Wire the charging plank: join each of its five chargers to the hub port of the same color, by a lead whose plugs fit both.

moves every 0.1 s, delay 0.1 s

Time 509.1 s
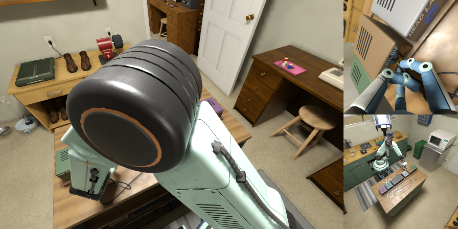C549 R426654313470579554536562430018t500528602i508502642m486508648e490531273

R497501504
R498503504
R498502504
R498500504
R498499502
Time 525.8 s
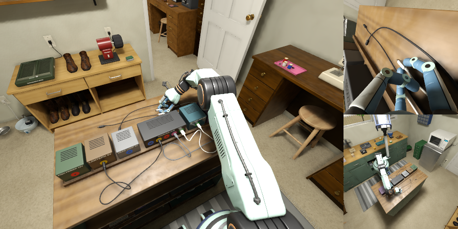C549 R478665403429567477564574521019t500528602i511506645m489506645e530584340

Ri488496493m512496493
Ri489500495m511500495
hold
Rt500500499
Rt500500498
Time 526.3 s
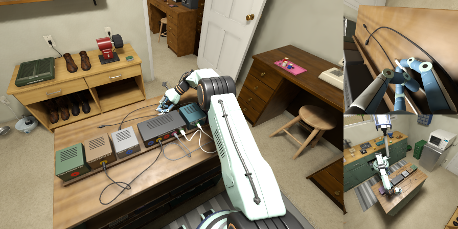C549 R478665403429567477564574521015t500528602i509502643m490502644e530584340

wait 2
Rt500500501i483493488m517493488
Ri482493488m518493488
Rt500500502
Ri483498490m517498490
hold
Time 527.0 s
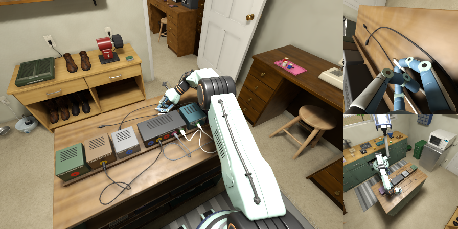C549 R478665403429567477564574521015t500528602i509498642m491498642e530584340

hold
Rt500500499
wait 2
R502478501502500500500
R503456502504501500500
R505449501508505497500
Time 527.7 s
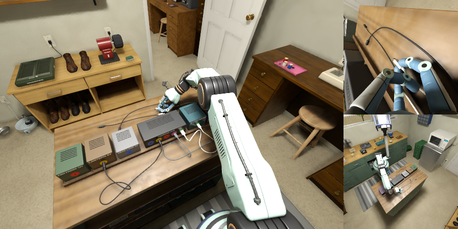C549 R478661403429567478564574521015t500528602i509498642m491498642e530581339

R505456501510509495500
R505462501512510494500
R504466501513510493500
R503470500514510492500
R503472500514509492500
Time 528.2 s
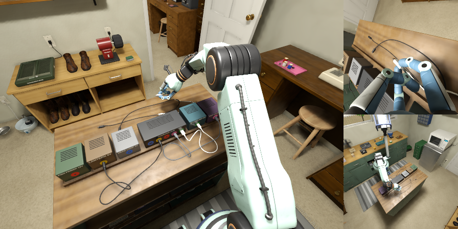C549 R480638404434575503573564525015t500528602i509498642m491498642e531552326

R503474501514509492500
R503475501514508493500
R502476500515508493500
R502476500515508492500
R502477499515507492500
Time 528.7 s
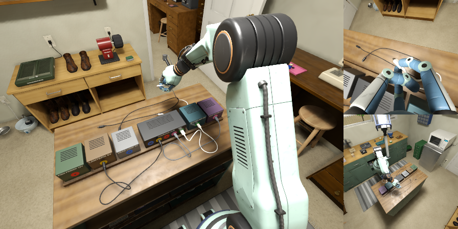C549 R483624405447577535585546527015t500528602i509498642m491498642e529534309

R502477500515507493500
R501477500516507493500
R501477500516507493500
R502478500515507493500
R501477500516507493500
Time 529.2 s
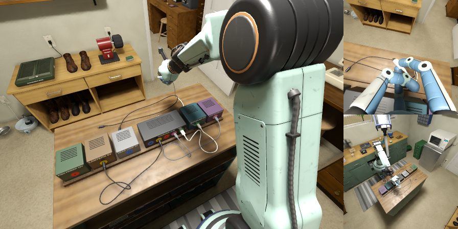C549 R484611406463569563593527525015t500528602i509498642m491498642e528524295

R501478500516507493500
R501478500516507493500
R501475501516507494500
R501475501516507494500
R501475500516508494500
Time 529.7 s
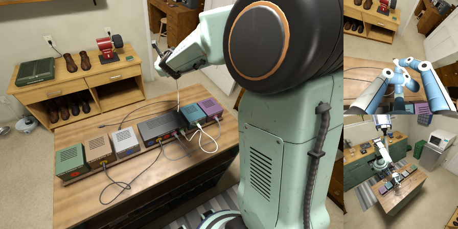C549 R485597407481550585598508517015t500528602i509498642m491498642e527520287

R501474501516508494500
R501473501516508494500
R501472501516508495500
R501471501515508496500
R502473502514507497500
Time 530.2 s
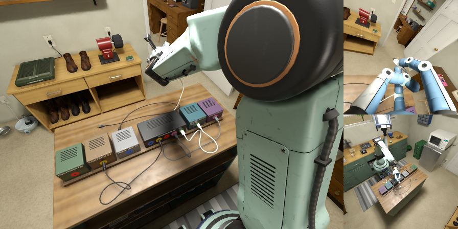C549 R486581407498523597600495503015t500528602i509498642m491498642e524519284

R501484501509504499500
R500495500
R500499500
hold
hold
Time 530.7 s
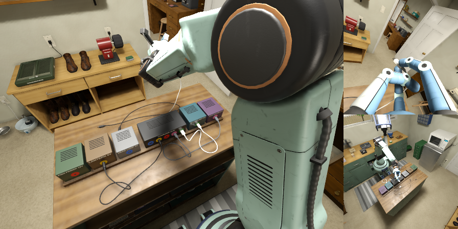C549 R487573407505510599600493495015t500528602i509498642m491498642e523520285

hold
hold
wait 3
R496489498504502500500
R491478496507503500500
R489474495507502501500
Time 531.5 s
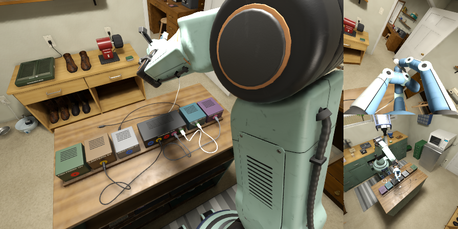C549 R486570407507506600600493493015t500528602i509498642m491498642e522520284

R490474496505501502500
R489474496504501502500
R489474495505501503500
R488474495505500503500
R489474495505500503500
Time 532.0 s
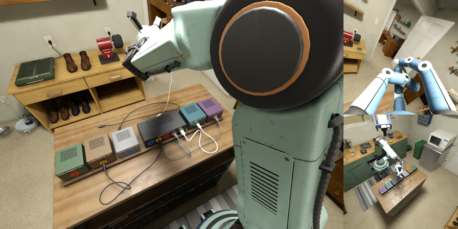C549 R480555404509497600600498491015t500528602i509498642m491498642e522519282

R493474497505500503500
R498474499505499503500
R500474501505499502500
R500474501505500503500
R500474500505500503500
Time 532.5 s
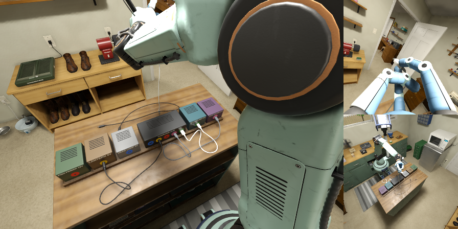C549 R478541403509489599600505491015t500528602i509498642m491498642e523518279

R500474500505500503500
R500472500505500503500
R499469501505500503500
R499461501507500504500
R499455499509500506500
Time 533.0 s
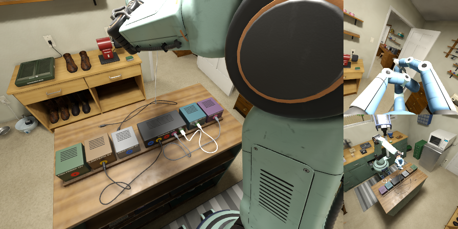C549 R478524403510480597599512492015t500528602i509498642m491498642e524517277

R499466490
R498481480502500501500
R498492475
R498498476
R498500477
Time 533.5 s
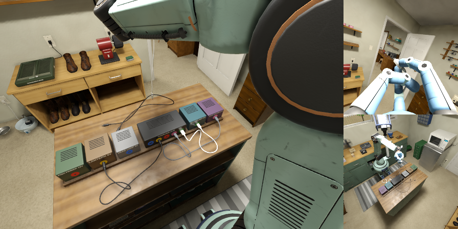C549 R477512394511474596598517493015t500528602i509498642m491498642e527515273

R498500476
R497500468
R496499460
R496499455
R496499453
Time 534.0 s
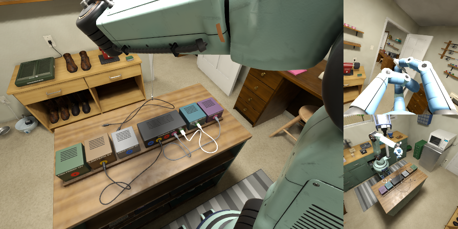C549 R476512377511474596598517493015t500528602i509498642m491498642e534512265

R496499452
R496499454501500500500
R497500462
R497500471
R497499477
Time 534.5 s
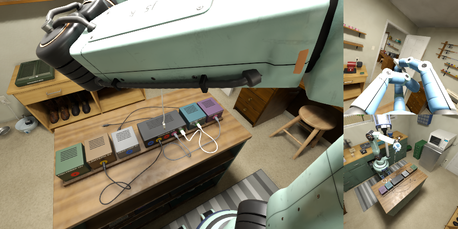C549 R474512353511474596598517493015t500528602i509498642m491498642e543511258

R497500477
R498500476
R498499477
R499499485
R499500493
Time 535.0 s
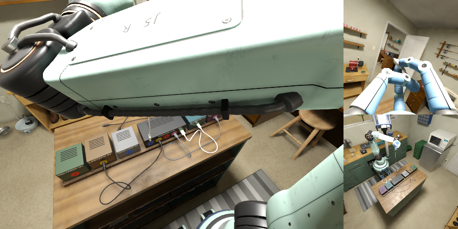C549 R473512341511474596598517493015t500528602i509498642m491498642e547511258

R499500498
R499500499
hold
hold
hold
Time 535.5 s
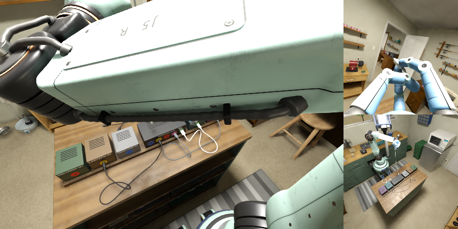C549 R473512340511474596598517493015t500528602i509498642m491498642e547511258

hold
hold
hold
hold
hold
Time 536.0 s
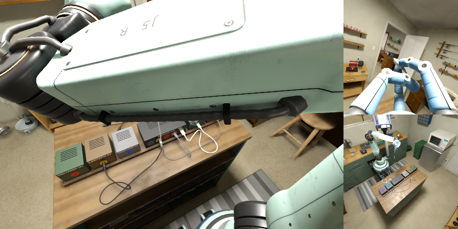C549 R473512340511474596598517493015t500528602i509498642m491498642e547511258

hold
B500501500
B499504500
B499508500
B498512500
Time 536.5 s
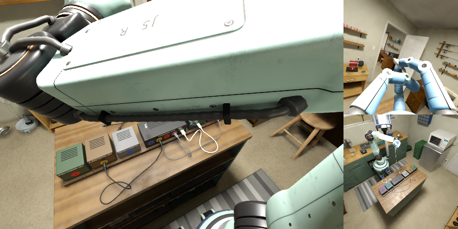C549 R473512340511474596598517493015t500528602i509498642m491498642e547511258

B497516500
B497520500
B496523500
B496526500
B496528500
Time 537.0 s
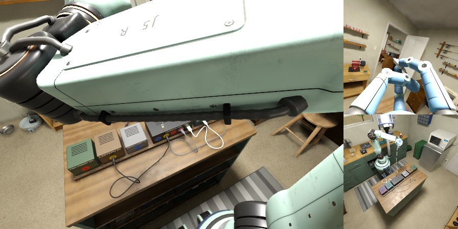C549 R473512340511474596598517493015t500528602i509498642m491498642e548511259

B495531499
R500500500 B494533499
B494535500
B494536500
B494537500
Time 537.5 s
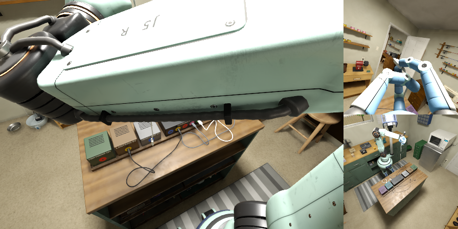C549 R473512340511474596598517493015t500528602i509498642m491498642e549511260

B494538500
B494538500
B494538500
B494537500
B494536499
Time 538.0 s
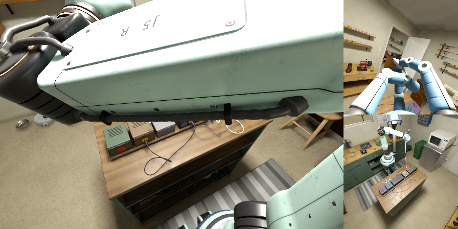C549 R473512340511474596598517493015t500528602i509498642m491498642e549511259

B494534499
B495532500
B495529500
B495527500
B496524500
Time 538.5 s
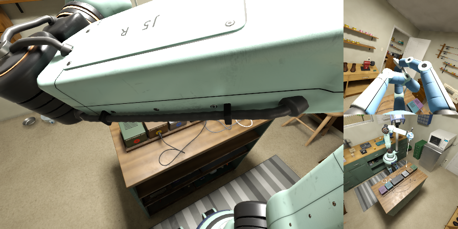C549 R473512340511474596598517493015t500528602i509498642m491498642e549511259

B497521500
B497518500
B498514500
B499510500
B499505500
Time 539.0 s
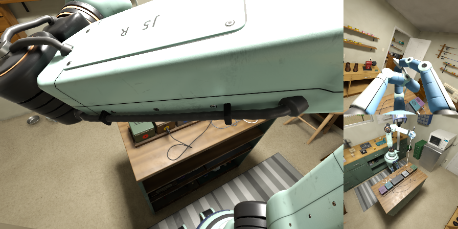C549 R473512340511474596598517493015t500528602i509498642m491498642e548511259

hold
hold
hold
hold
hold
